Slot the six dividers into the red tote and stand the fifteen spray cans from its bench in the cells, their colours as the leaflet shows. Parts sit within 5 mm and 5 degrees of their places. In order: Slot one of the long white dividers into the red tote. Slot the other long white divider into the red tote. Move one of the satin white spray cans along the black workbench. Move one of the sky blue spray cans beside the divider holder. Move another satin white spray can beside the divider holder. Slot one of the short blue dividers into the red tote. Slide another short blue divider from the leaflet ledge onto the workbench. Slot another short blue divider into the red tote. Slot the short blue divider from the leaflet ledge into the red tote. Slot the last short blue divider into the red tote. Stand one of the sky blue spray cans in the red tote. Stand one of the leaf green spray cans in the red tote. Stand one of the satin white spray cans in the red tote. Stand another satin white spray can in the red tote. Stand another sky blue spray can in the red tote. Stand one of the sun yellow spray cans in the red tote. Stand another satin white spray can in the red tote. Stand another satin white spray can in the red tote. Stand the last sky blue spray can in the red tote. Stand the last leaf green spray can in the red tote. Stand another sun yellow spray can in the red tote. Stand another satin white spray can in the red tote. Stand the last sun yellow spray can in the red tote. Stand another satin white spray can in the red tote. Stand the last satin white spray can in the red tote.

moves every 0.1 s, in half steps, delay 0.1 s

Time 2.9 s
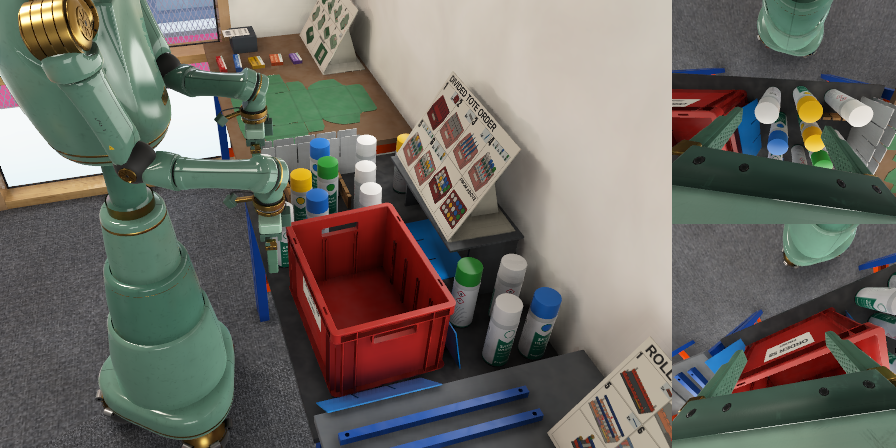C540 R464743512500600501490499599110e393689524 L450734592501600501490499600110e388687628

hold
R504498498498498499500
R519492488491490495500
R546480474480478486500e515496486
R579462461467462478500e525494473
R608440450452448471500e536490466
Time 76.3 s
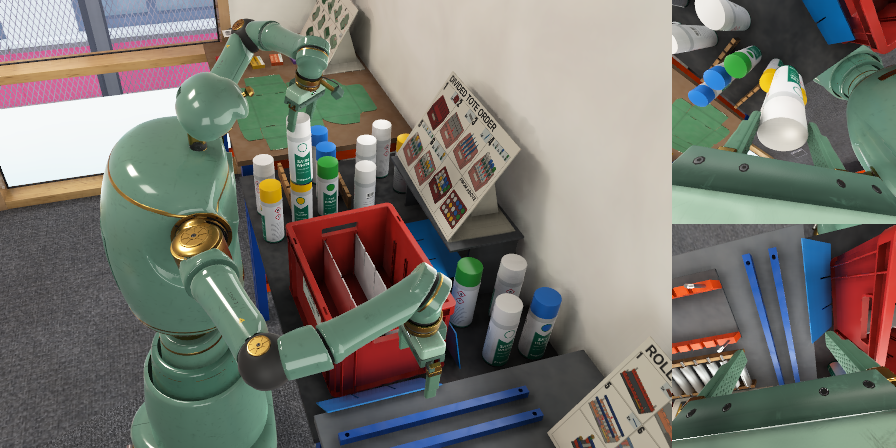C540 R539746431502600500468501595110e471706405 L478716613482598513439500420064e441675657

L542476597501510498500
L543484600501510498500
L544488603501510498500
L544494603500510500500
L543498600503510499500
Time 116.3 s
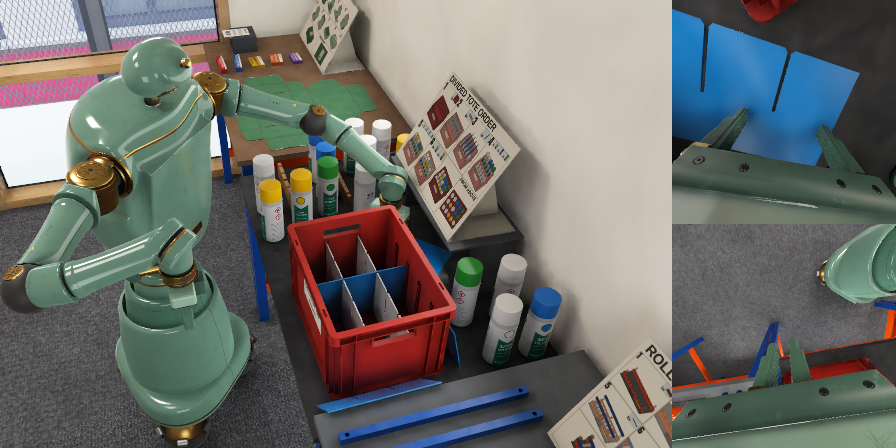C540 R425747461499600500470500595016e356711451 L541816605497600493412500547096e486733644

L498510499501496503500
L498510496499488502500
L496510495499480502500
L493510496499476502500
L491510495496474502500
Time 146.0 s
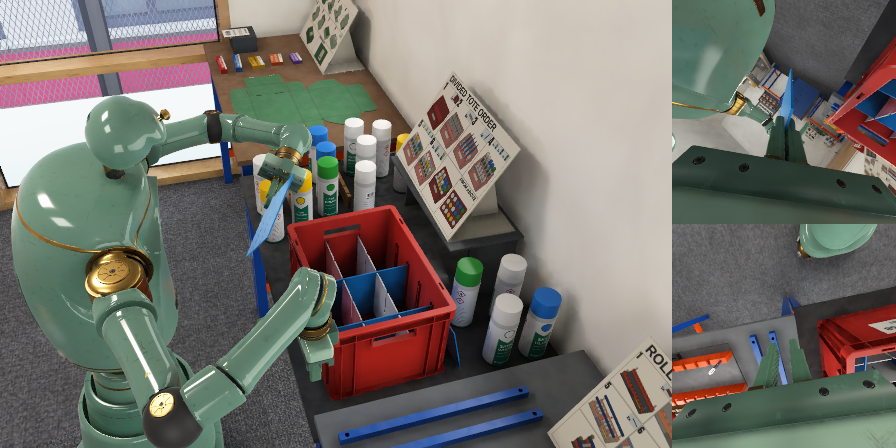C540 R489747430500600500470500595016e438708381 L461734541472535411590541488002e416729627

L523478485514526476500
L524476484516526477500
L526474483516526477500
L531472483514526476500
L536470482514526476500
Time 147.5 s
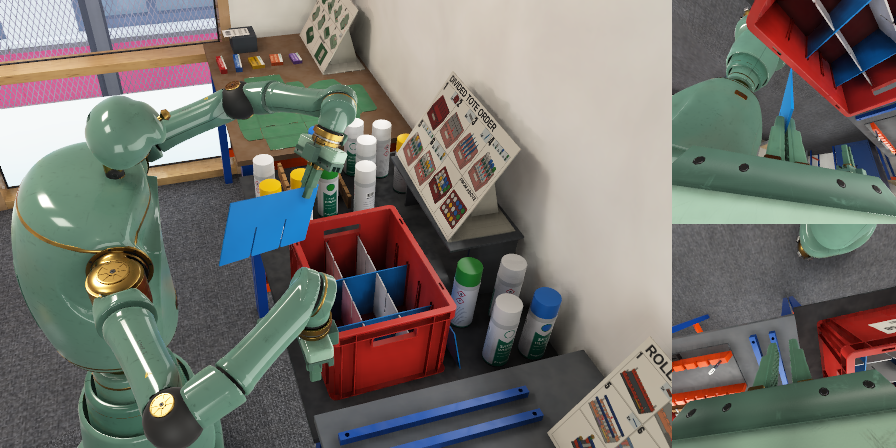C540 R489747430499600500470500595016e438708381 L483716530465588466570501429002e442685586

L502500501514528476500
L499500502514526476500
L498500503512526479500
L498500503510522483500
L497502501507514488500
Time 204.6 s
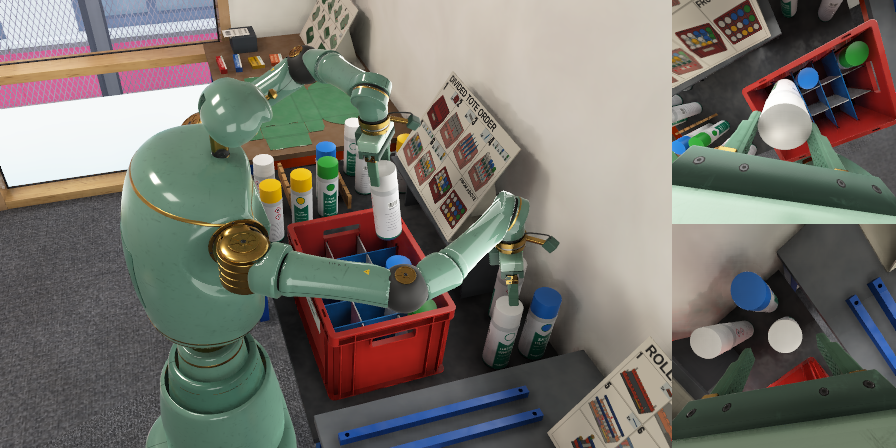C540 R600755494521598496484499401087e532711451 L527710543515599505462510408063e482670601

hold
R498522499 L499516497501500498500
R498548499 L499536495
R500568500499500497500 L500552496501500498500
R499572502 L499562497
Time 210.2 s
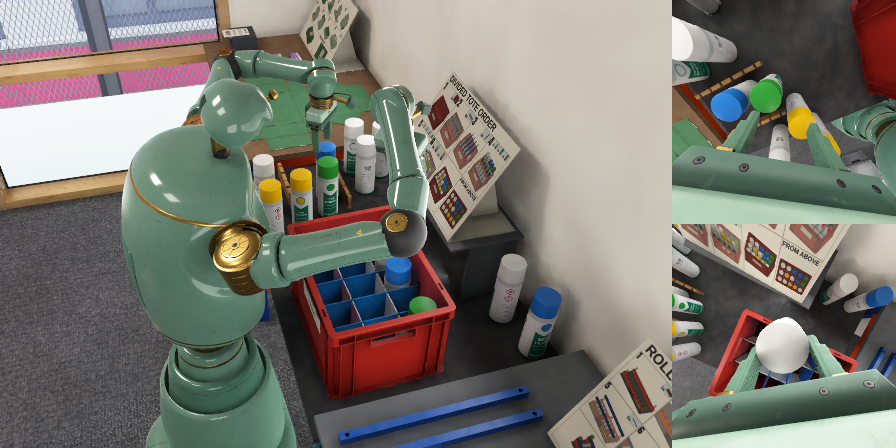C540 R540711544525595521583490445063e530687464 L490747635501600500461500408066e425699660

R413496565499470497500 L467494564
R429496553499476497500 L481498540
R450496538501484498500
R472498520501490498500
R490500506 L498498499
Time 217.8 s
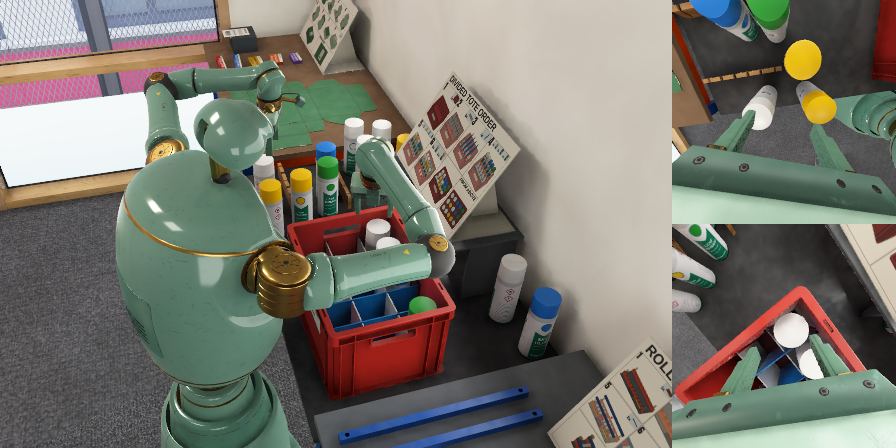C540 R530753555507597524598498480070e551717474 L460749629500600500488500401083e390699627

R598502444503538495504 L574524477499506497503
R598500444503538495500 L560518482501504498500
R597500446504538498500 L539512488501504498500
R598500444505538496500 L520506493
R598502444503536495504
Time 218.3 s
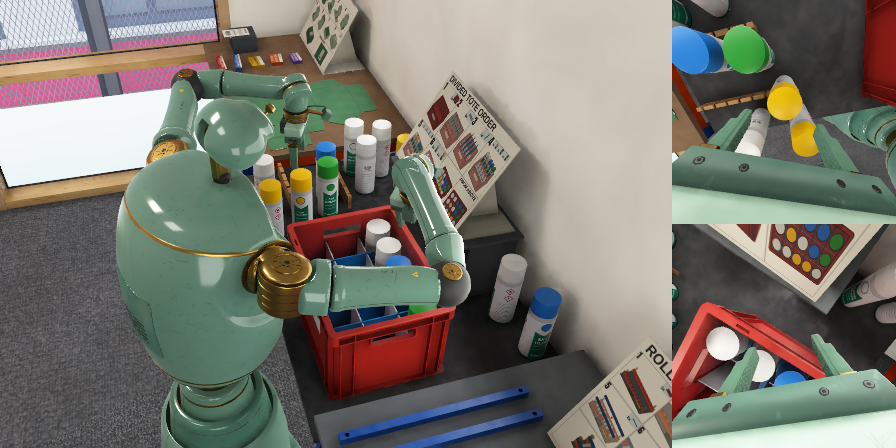C540 R557753540518596524585498447074e554717455 L475754624501600500483500401086e403699629

R596500443503536495500
R596500443503538495500
R598500444503538495500
R598502444504538498503
R596502443505536496500
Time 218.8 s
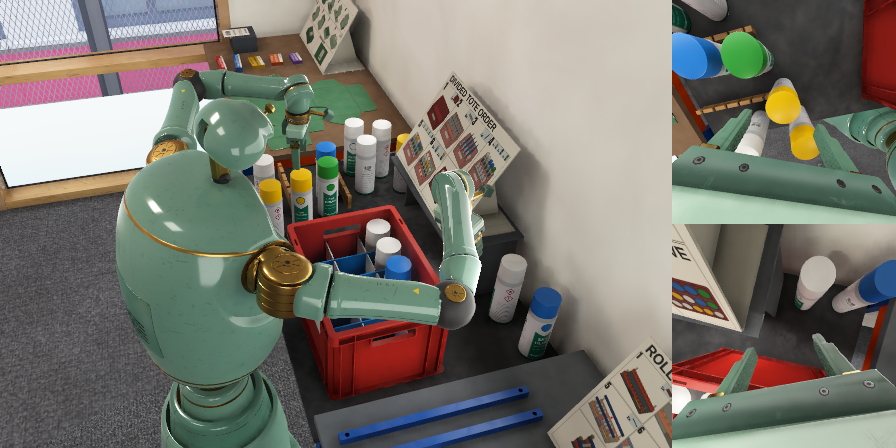C540 R581754527528594519564497423078e554717446 L475754624501600500483501401086e403699629

R596500443503536495500
R596500443503538495500
R596500443505538496504
R596500443505538496500
R593500446503536495500
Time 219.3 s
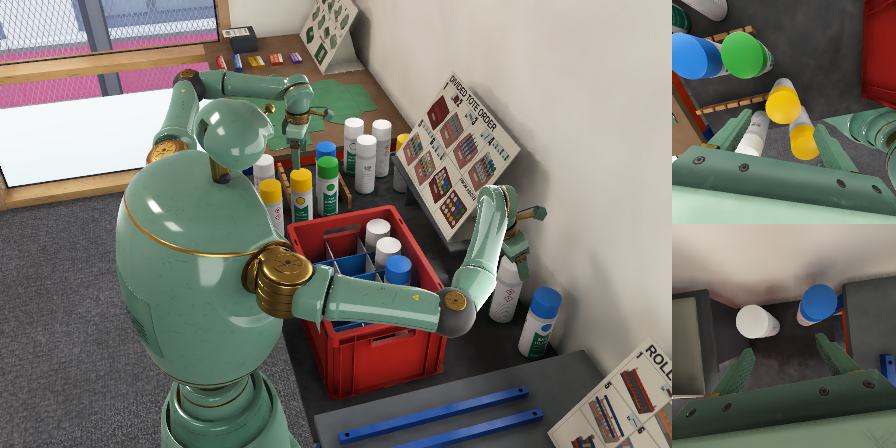C540 R607755511536593511533498406085e553718442 L475754624501600500483501401086e403699629

R574500458503528495500
R551498472503520495500
R525496485
R506496497
R500498500
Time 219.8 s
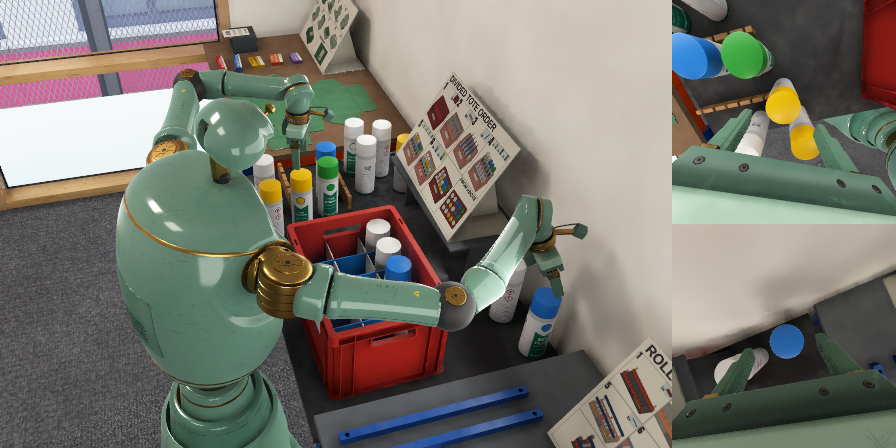C540 R624755501540592505511500401085e554717446 L475754624501600500483501401086e403699629

R499500502500500500500
hold
hold
hold
hold
R500520500
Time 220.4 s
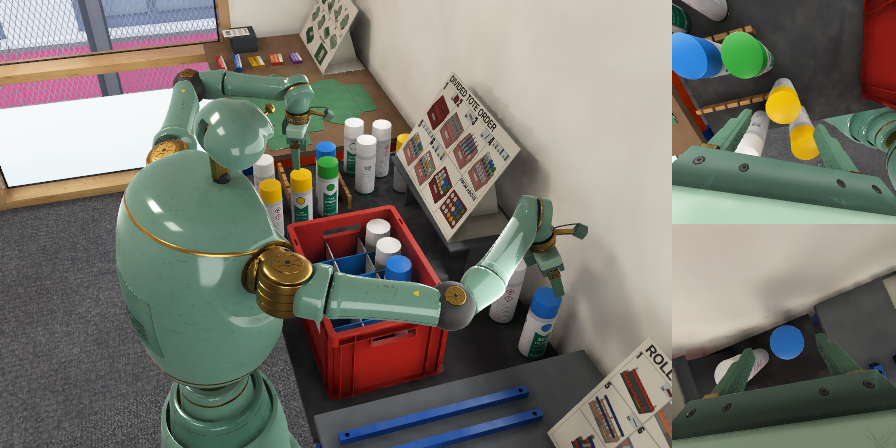C540 R625755501540592505511500401085e554717446 L475754624501600500483501401086e403699629

R500546500
R502564501498502499500
R503568499
R500556500
R498538499501500498460
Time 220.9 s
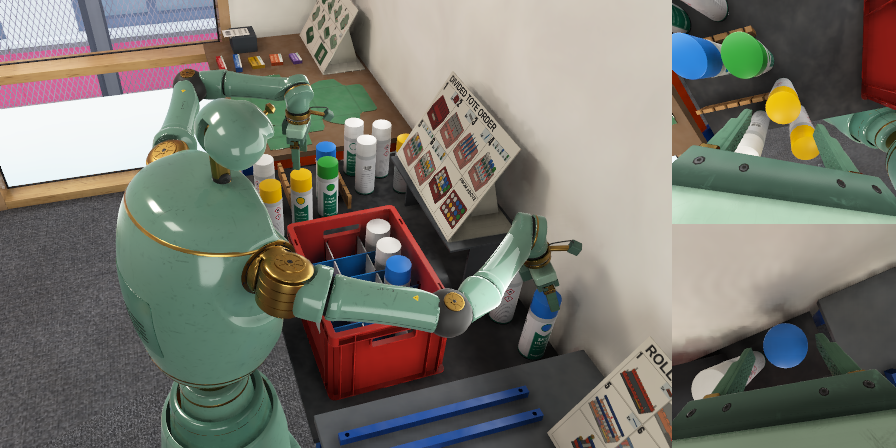C540 R625769501540592503510499400085e553722446 L475755624501600500483500401086e403699629

R498520499501500498460
R499508497500500500460
R500502500500500500490
R500502500500500500490
R500502500500500500490
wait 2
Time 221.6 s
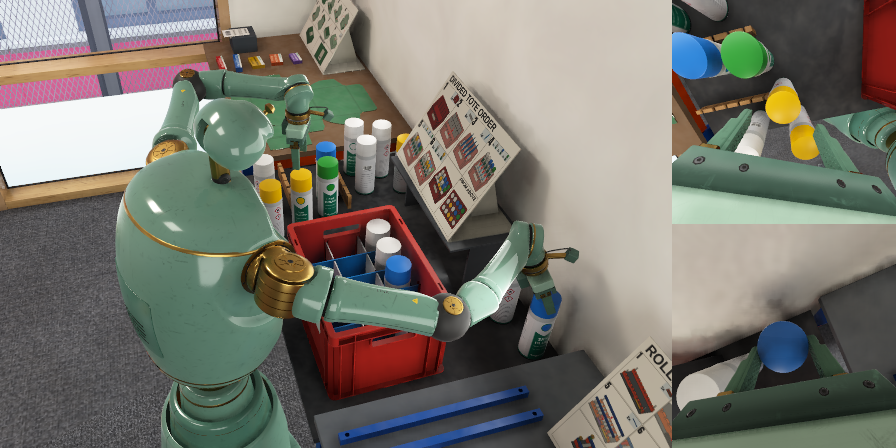C540 R625773501541591504510500401063e553725446 L475754624501600500483501401086e403699629

hold
R500476500499498502500
R500446500499494502500
R502410501499488497500
R496390500499482497500 L498498499
R488384500499476497500
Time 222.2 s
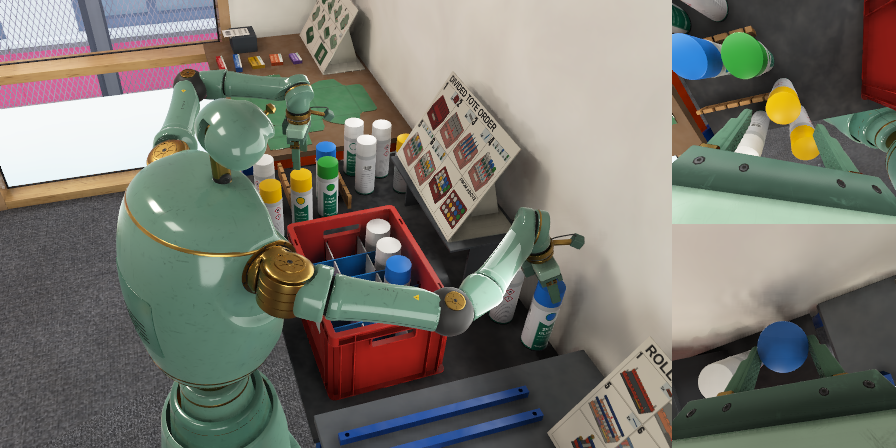C540 R625757501540592506518498402063e554719446 L475754624501600500483501401086e403699629

R480388502499474495500
R468392502499472495500e498458476
R456394504500470496500e495458469
R442404503499466495500
R431412503500466493500
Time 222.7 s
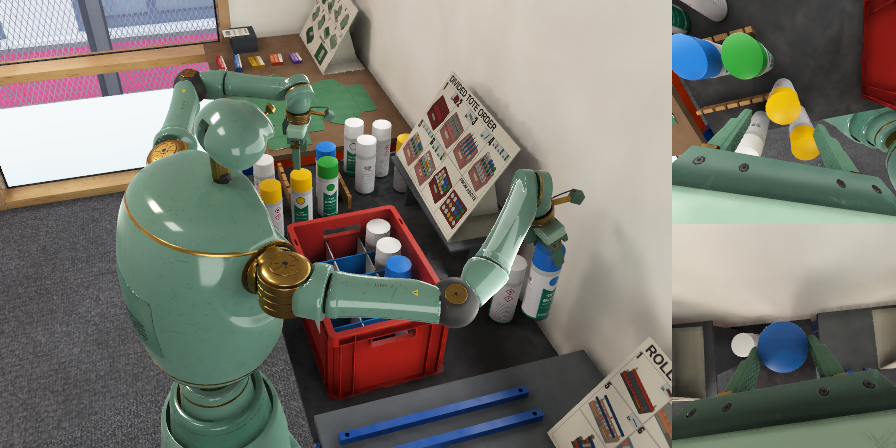C540 R615730502540591515544495410063e553708440 L476754624501600500483500401086e403699629

R418424505501466494500
R409432504500464496500
R403444503499466495500
R397454504499466495500
R393464504500468496500
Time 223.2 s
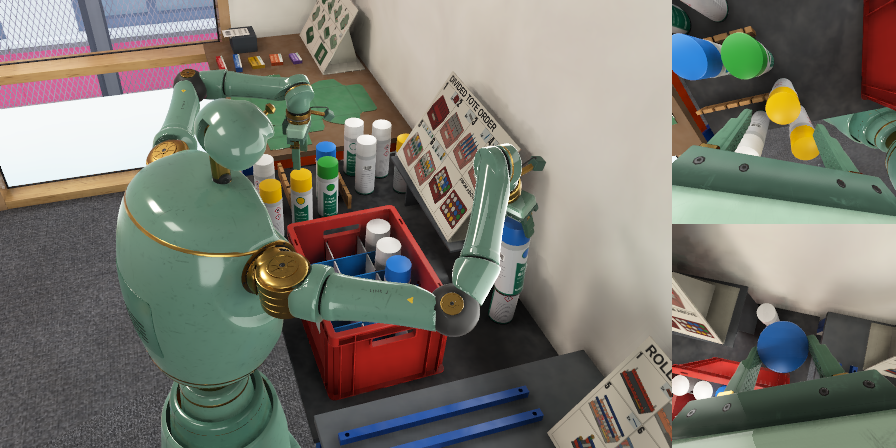C540 R591715503537589526570492429063e550703430 L476754624501600500483500401086e403699629

R393472504500468496500
R390480505500470496500
R389484504500470496500
R387488503500470496500
R389490504500472496500
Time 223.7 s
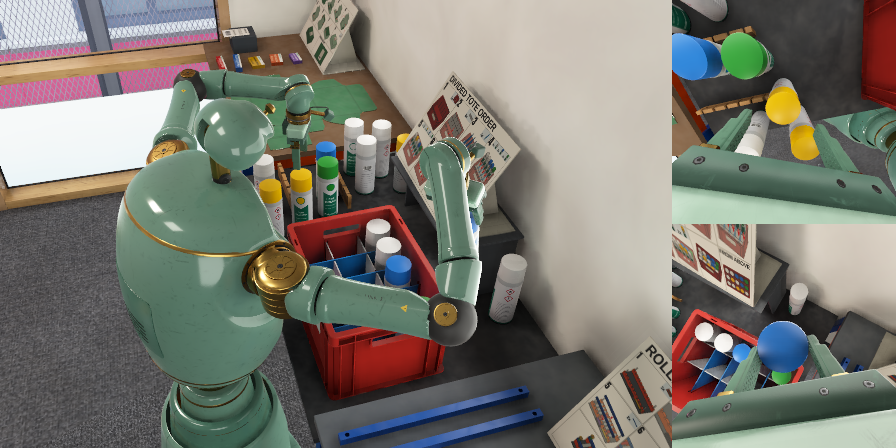C540 R562710505532588536586489451063e547700423 L476754624501600500483500401086e403699629

R391494503499472497500
R398494503499474497500
R422496503500480496500
R448496502501488498500
R472498500500494500500
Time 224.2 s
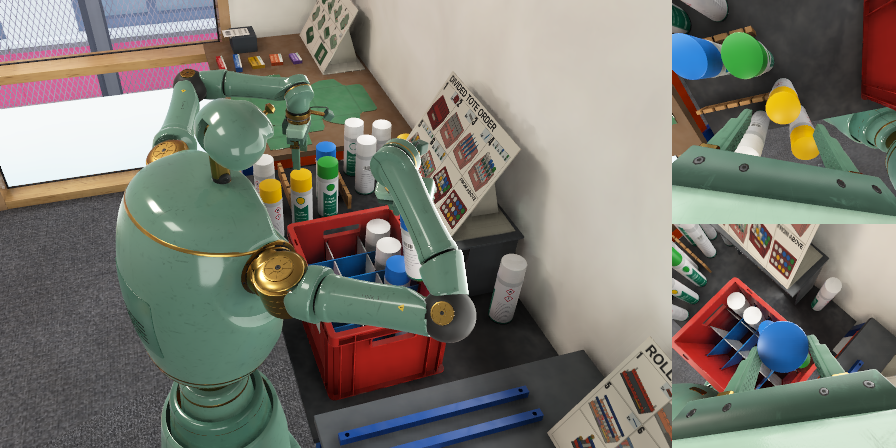C540 R540710506526587541594487468063e547697423 L475754624501600500483500401086e403699629

R491500499
hold
hold
R498496499501500498500
hold
R498498499 L498502499
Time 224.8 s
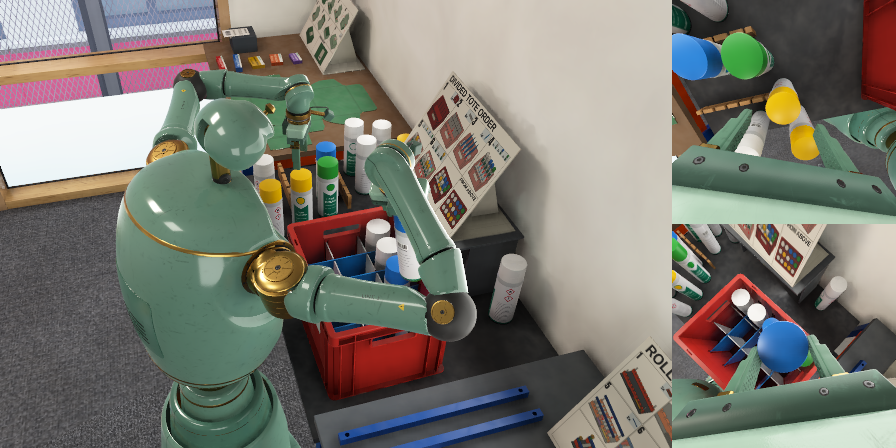C540 R539710506526587541594487469063e547697423 L476754624501600500483500401086e403699629

R497516498500500500500 L497522501
R495536497499498502500 L497546501
R495554497 L499566502
R497564498 L499572502499498502500
R497568498 L497560501
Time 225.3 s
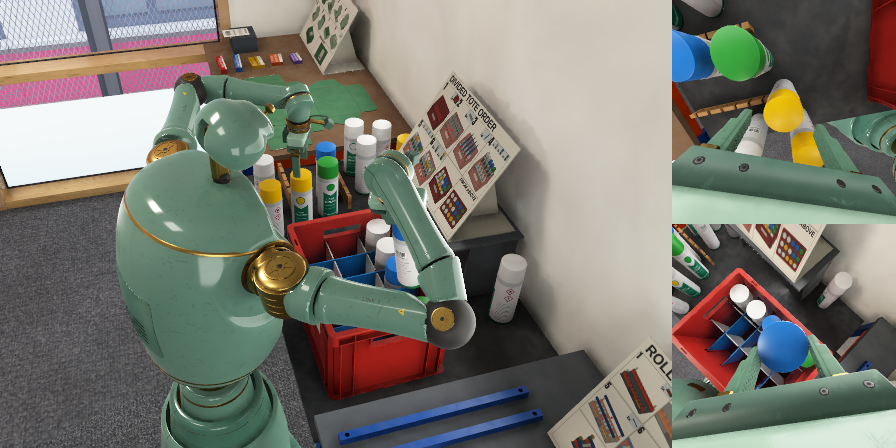C540 R538720505525587542595487470063e546703420 L475766625501600500483500401086e404705629

R499568497 L498540499500500500460
R502564497498500503500 L498520499501500498460
R507562500496502507500 L498508499501500498460
R520572505495500513500 L499504502500500500490
R531582511493500519500 L499504502500500500490
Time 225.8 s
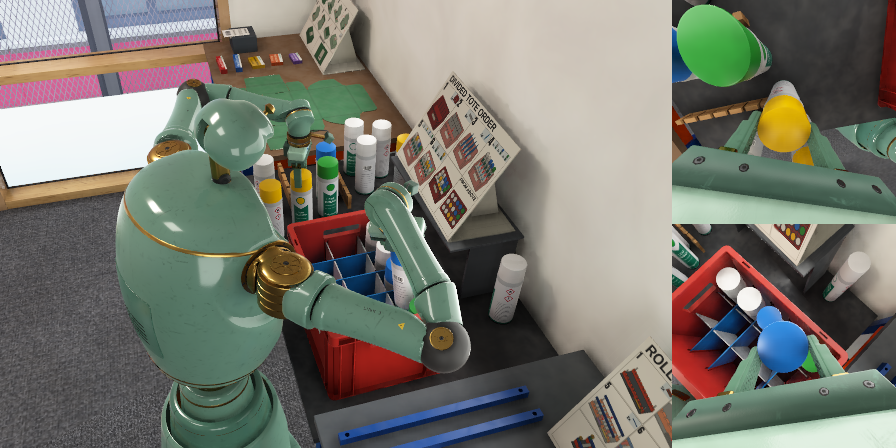C540 R539739506522589540595491470063e545713416 L475773625500600500483500401063e404707629

R528586507494500518500e494532494 L500504500500500500490
R517582503496500511500e493526496
R507568500
R503556499 L497504501
R501546498
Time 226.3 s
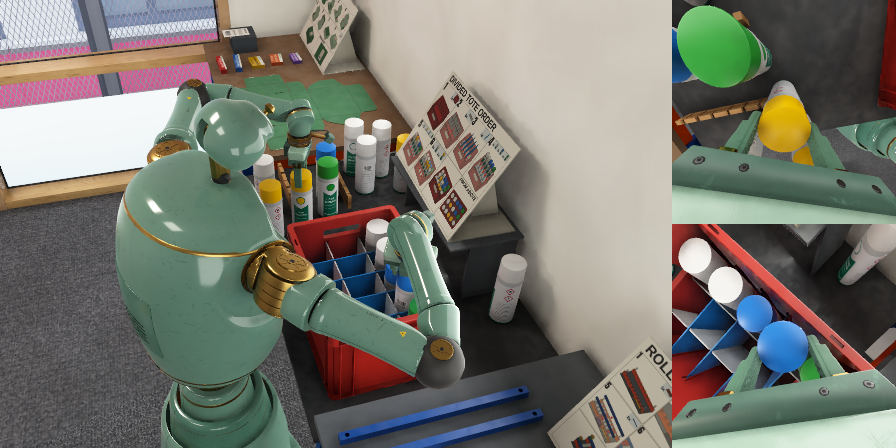C540 R544760507512592538595500470063e543721415 L475773625500600500483500401063e404707629

R498540499
R498532499
R498522499
R498510499
hold
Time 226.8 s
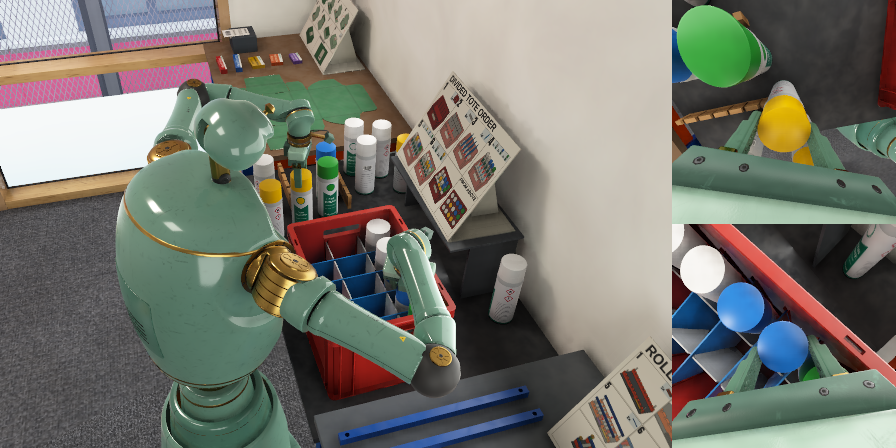C540 R544770507512592538595500470063e542724414 L475773625500600500483500401063e404707629

hold
hold
R500498500500500500500
hold
hold
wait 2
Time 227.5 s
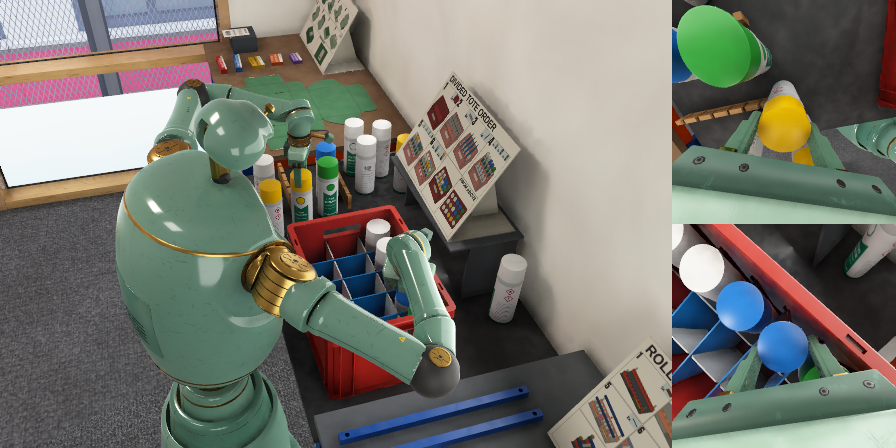C540 R544770507512592538595500470063e542724414 L475773625500600500483500401063e404707629

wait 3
R500500500500500500510
R500500500500500500504
R500494500 L499498502
R498474499497500501500 L500476500501500498500
R499450502 L500444500
R505434503499502502500 L501412498502502497500
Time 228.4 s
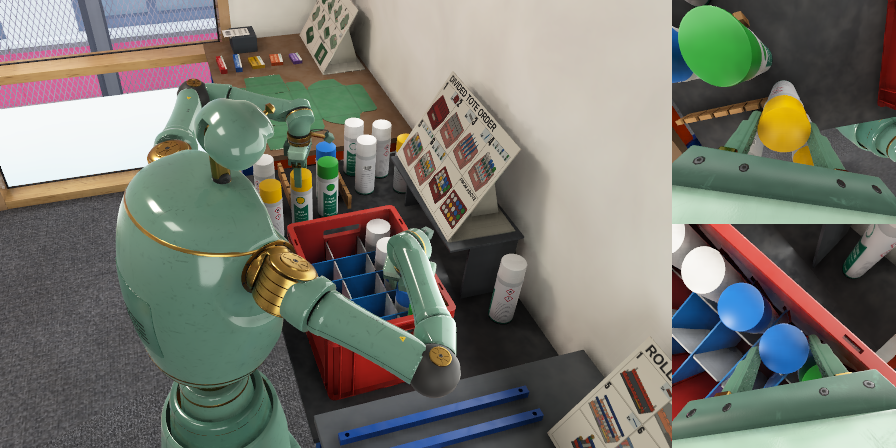C540 R544766507511592537595500470067e543722415 L475770625501600500483500401063e403705629

R520434505500508500503 L503394495502502497500
R553458517500520500500 L504390489502502497500
R580486529500532500503 L508394482502502497500
R593500532500536500500 L513396470500502496500
R594500530500536500503 L515400460500502496500
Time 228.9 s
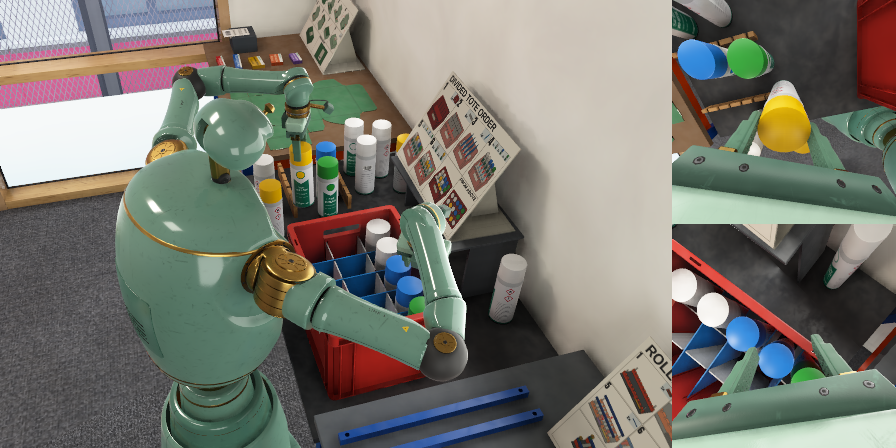C540 R557755512517592534589501454073e548720423 L477743622503600502482502402063e404694628

R592498529503538499500 L518408446503500495500
R593500532501538498503 L522416436503500495500
R595500533501536498500 L526426425500502496500
R593500532501536498503 L529438420500502496500
R594500530501538498500 L530448413503502495500
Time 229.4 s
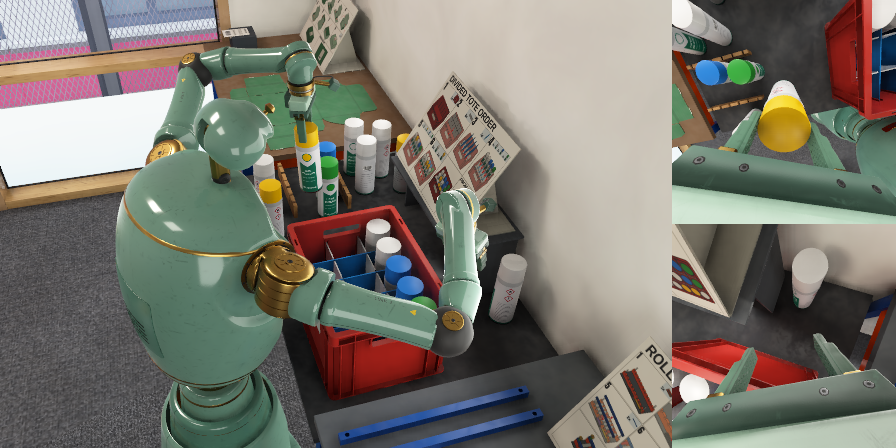C540 R583755521527593527569502427082e552721438 L482721606507600503481504402063e413683624

R592500529501538498500 L532458407
R592500529500536496500 L534466404500502496500
R586500528500534496504 L534474404500502496500
R567500524501528498500 L532480403501502494500
R546498516501520498500 L534484399
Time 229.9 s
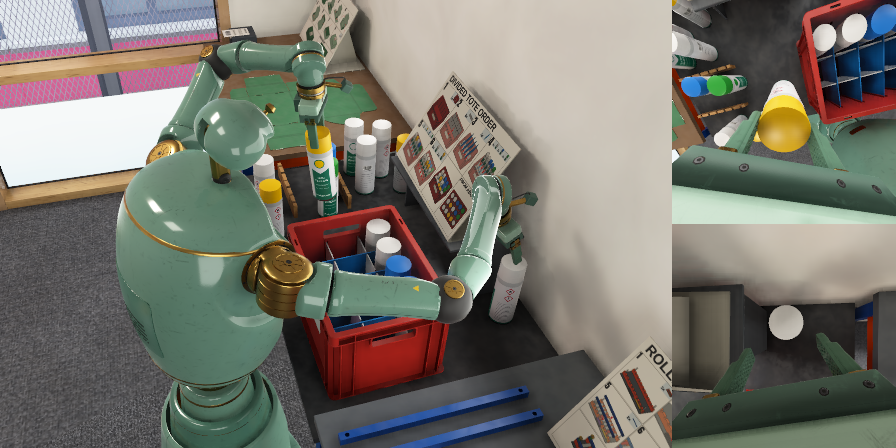C540 R607755529534593517541501409086e554719458 L491712580511599504480506402063e430676617

R523500504 L534488399502502497500
R507500500 L534492399502502497500
L534496399500502496500
L534498399500500496500
L534496404500500496500
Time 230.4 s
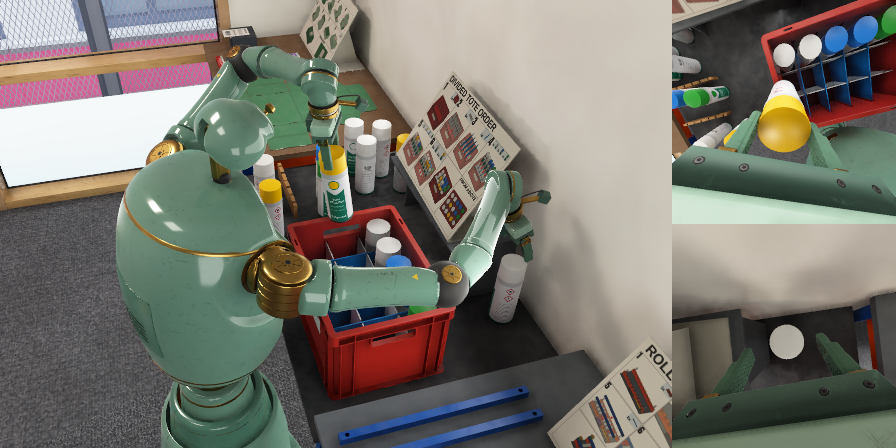C540 R611755530536592515536501407086e553719461 L500710553514599505478508403063e449671602

L531496412500502496500
L523496434
L513498459
L506498482
L502500497
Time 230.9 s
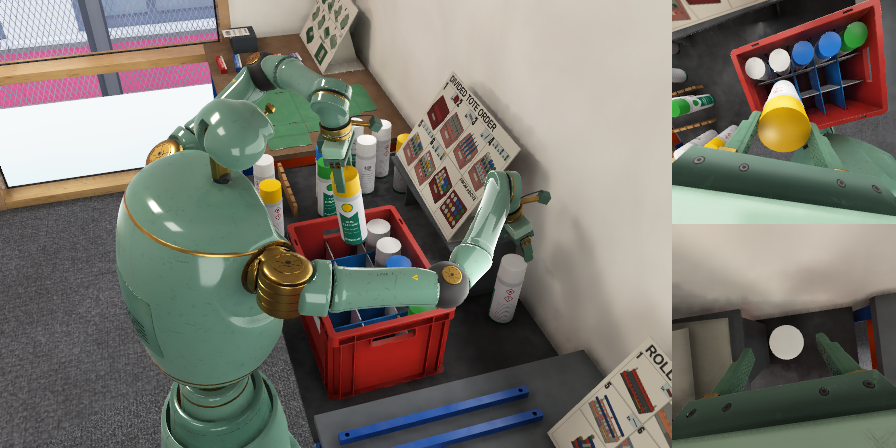C540 R611756530536592515536501407086e553719461 L506710536515599505478509403063e458670592

L500500500501500498500
hold
L498496499
hold
R500504500 L498500499
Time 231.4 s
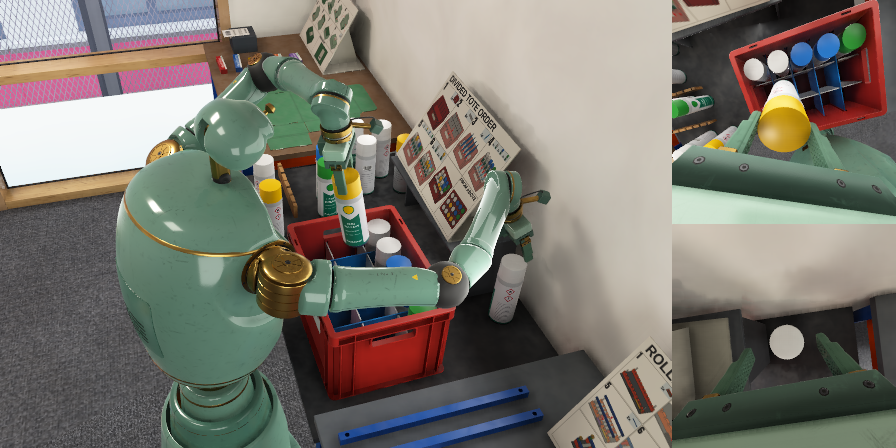C540 R611756530536592515536501407086e553719461 L507711536516599505478509403063e458670591

R500522500499500497500 L499516497498500499500
R500544500 L500536496497500501500
R500562500499502497500 L499552497
R500566500499502497500 L498560499
R500552500499500497500 L498562499
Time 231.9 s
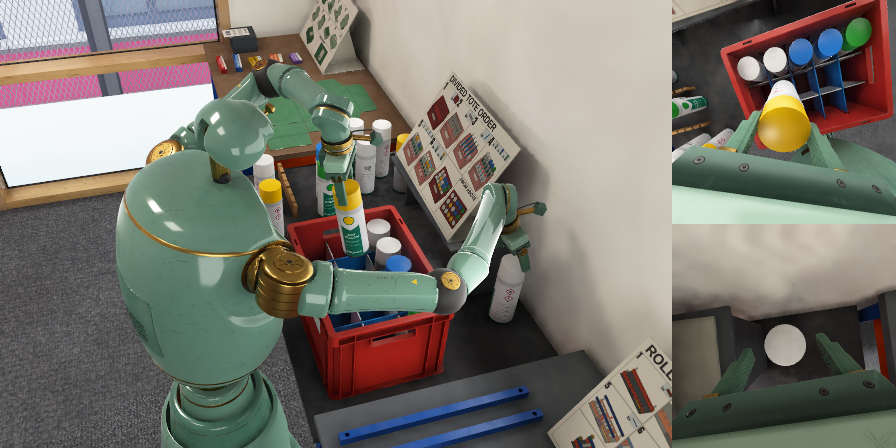C540 R612768530538592514535500406086e553725461 L507722535516599504478508403063e461677594

R498534499499500497460 L498562499
R498518499501500498460 L498558499
R498506499500500500460 L502556501498500503500
R500500500500500500460 L515562506496500511500
R500500500500500500490 L527574509494500518500
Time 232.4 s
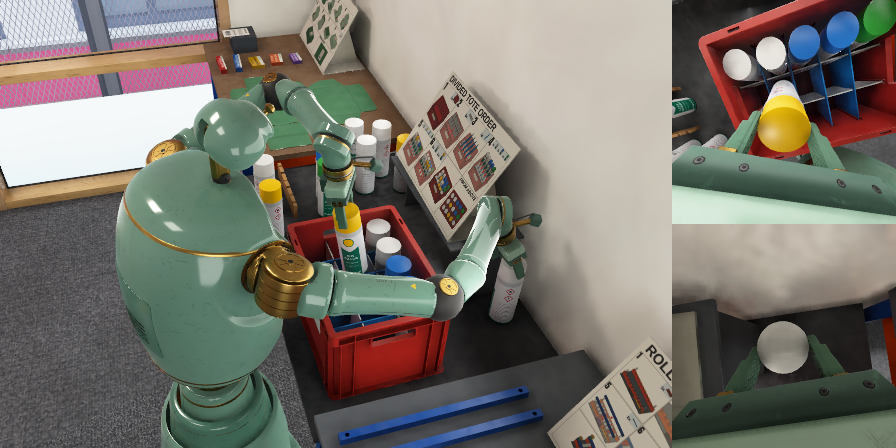C540 R612773530539591514535499406063e552727461 L509740536512599503478505403063e465688596

R500500500500500500490 L528580507496500519500
R498500499500500500490 L522582506496500514500
L511584504498500508500
L502578501
L498558499
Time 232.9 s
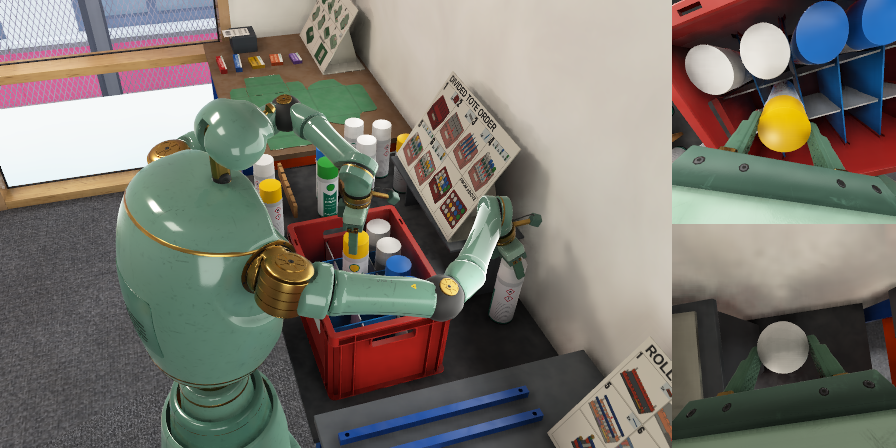C540 R612773530539591514535499406063e552727461 L514763537501600500477500403063e470702594

L498538499
L497526501
L498518499
hold
hold
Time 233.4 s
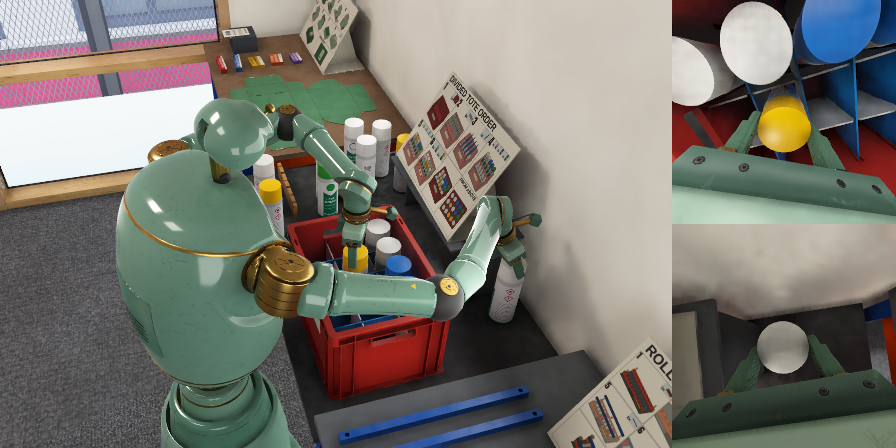C540 R612773530539591514535499406063e552727461 L514770537501600500477500403063e470706594

L497500501500500500510
L498502499500500500504
hold
hold
hold
